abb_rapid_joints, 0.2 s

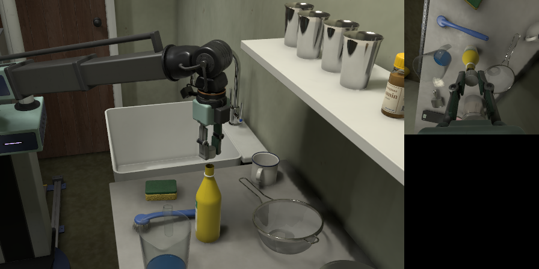R joints -48 105 231 231 0 -105 -157, 644 666 266, 0 1 -100, -43 90 0, 26. Torso joints 676. Base. Camera 1453 413 770, -84 24 -48, 27 96 2
MoveAbsJ [-48.3,104.9,231.0,231.0,0.1,-104.6,-157.3], vmax, fine, tool0;
g_MoveTo 26.0;
Set_torso [676.3];
Set_base [0.0,0.0,0.0];

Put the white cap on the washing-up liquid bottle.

MoveAbsJ [-47.9,104.6,231.9,231.9,0.1,-104.2,-160.3], vmax, fine, tool0;
g_MoveTo 10.7;
Set_base [-0.1,0.0,0.0];
